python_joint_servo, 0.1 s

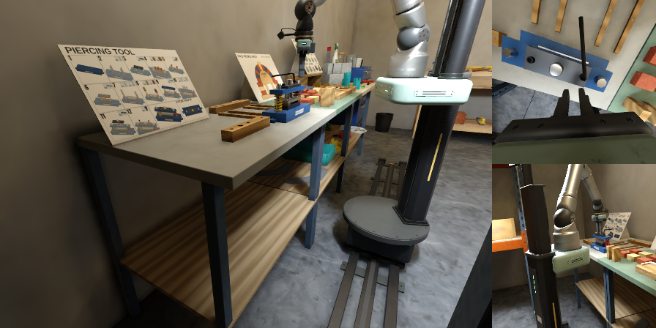R joints -23 27 -1 108 0 45 20, 494 185 982, 0 0 -100, 3 -100 0, 18. Torso joints 563. Base. Camera 523 1250 1020, 18 -91 -38, -98 -18 -3
arm.servo_j([-0.395, 0.478, -0.011, 1.880, 0.007, 0.780, 0.354])
arm.gripper.move(0.018)
torso.move(0.563)
base.move(0.000, 0.000, 0.000)

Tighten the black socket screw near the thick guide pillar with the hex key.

arm.servo_j([-0.396, 0.544, 0.014, 1.765, -0.009, 0.833, 0.294])
